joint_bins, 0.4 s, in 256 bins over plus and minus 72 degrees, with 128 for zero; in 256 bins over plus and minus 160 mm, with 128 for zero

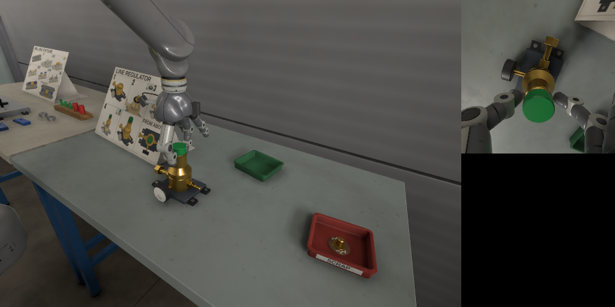R joints 57 17 29 114 -27 60 -33, 462 -245 126, 0 0 -100, 100 -8 0, 48, tips 0 -37 176, 30 121 160, 0 35 178, -30 125 157. Torso joints 752. Base. Camera -55 -491 441, 86 16 -49, 21 -98 5

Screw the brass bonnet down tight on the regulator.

140 131 142 128 121 130 55 81 128 128 128 128 129 128 128 128 128 128 128 128 128 128 128 128
